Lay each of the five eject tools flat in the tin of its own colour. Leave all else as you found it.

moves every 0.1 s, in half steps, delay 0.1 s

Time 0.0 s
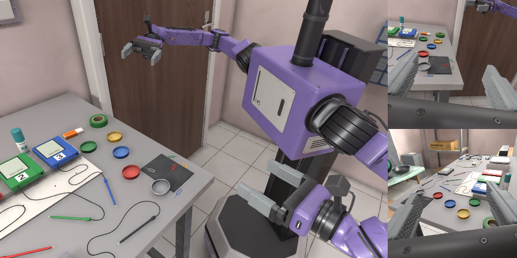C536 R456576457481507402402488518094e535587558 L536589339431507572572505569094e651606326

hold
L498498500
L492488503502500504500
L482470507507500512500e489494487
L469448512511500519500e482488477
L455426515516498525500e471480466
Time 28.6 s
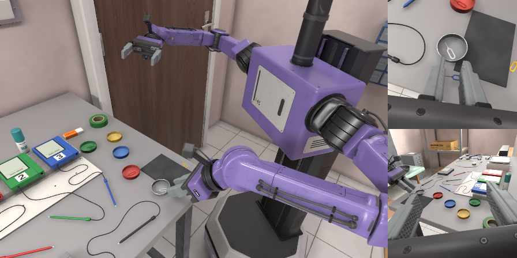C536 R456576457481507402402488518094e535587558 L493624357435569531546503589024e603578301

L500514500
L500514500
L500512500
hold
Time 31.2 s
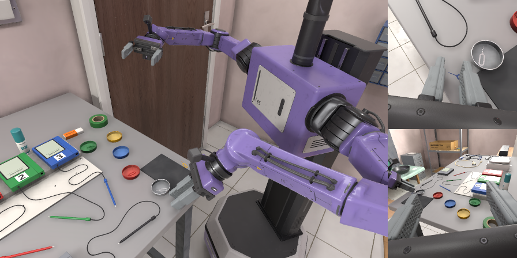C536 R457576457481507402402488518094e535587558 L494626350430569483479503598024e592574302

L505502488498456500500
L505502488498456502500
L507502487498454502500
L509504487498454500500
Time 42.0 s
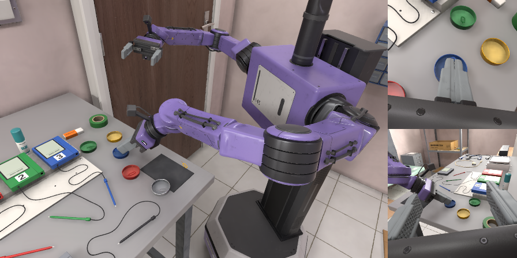C536 R456576457481507402402488518094e535587558 L450625395424564507509500600000e545566330

hold
hold
hold
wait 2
L502488500
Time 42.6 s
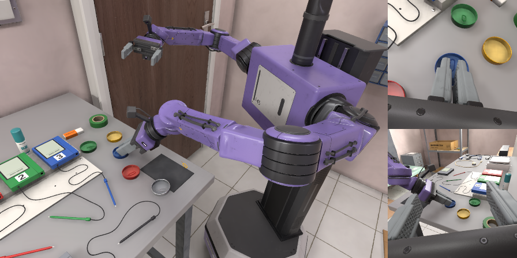C536 R456576457481507402402488518094e535587558 L450626395424564507509500600010e545567330

L498476500
L478466504
L455466509500498498504
L427472515500498496500
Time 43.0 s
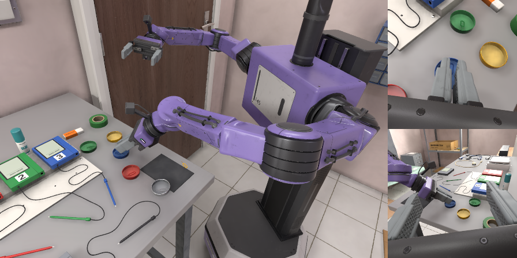C536 R457576457481507402402488518094e535587558 L449623395424564507509500600010e545565331

L409480519500498494500
L397490521500498494500
L397502521500498494500
L415514518
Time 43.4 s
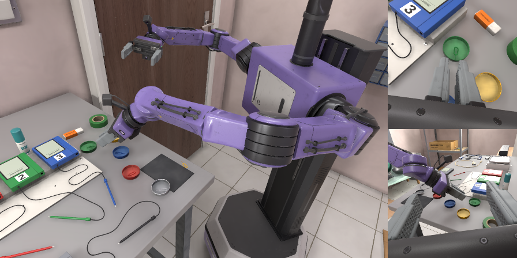C536 R456576457481507402402488518094e535587558 L433619398426567506508500600014e539566340

L441520512500498498500
L466516506
hold
hold
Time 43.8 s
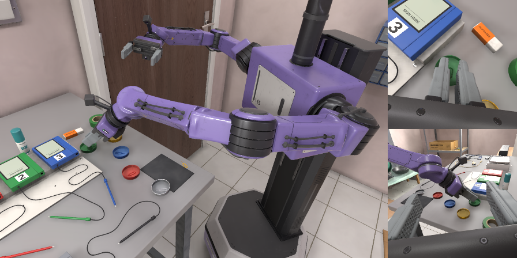C536 R456576457481507402402488518094e535587558 L424622400427568505507500600014e533571351

hold
hold
L496510500
L492516501
L492522501
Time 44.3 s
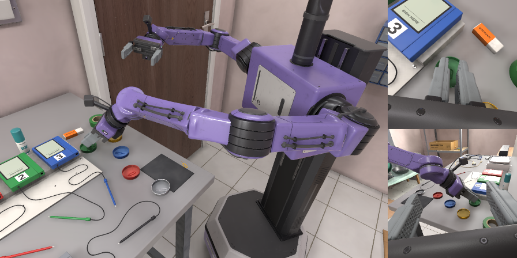C536 R456576457481507402402488518094e535587558 L423623400427568505507500600014e532572352

L496520500
hold
L500506498
L500504500502500500500
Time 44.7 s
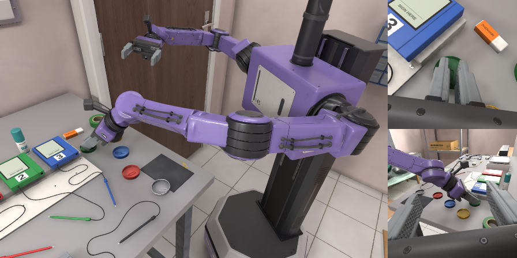C536 R456576457481507402402488518094e535587558 L422625401427568505507500600014e532574353

hold
L500500500500500500494
L500500498500500500500
hold
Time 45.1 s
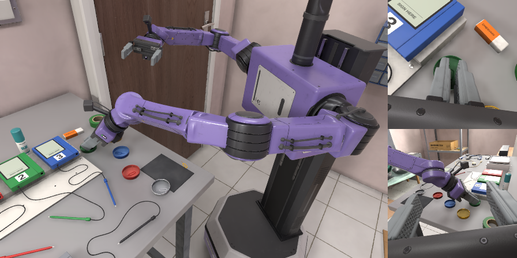C536 R456576457481507402402488518094e535587558 L422626400427568505507500600008e532574352

hold
hold
L500500500500500500497
L502500500500500500507
hold
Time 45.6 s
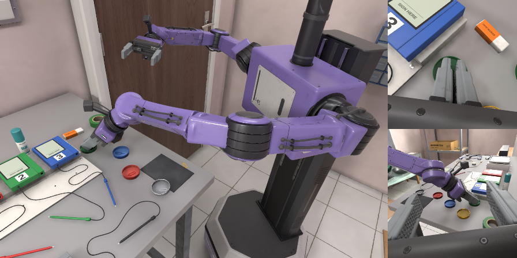C536 R456576457481507402402488518094e535587558 L422626400427568505507500600008e532574352

hold
L500498500
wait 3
L498498500
L496496500
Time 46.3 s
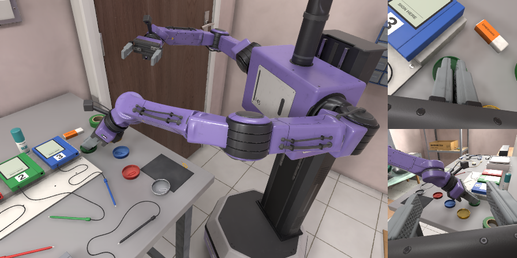C536 R456576457481507402402488518094e535587558 L422626400427568505507500600008e532574352

L490496501
L484498501
L486502501
L490502501500500500510
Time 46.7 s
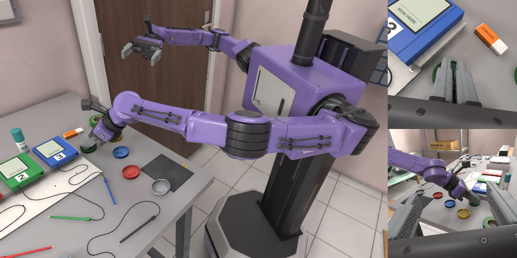C536 R456576457481507402402488518094e535587558 L420625401427568505507500600008e531574354

L496502498500500500505
hold
hold
hold
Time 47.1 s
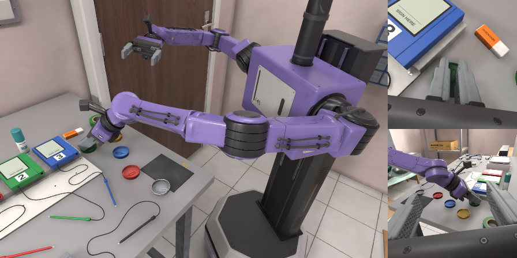C536 R456576457481507402402488518094e535587558 L420626400427568505507500600013e531575355

hold
L500486500
L506474500500498500500
L530466494500492500500
L561466488500486500539
L593470479500478500500
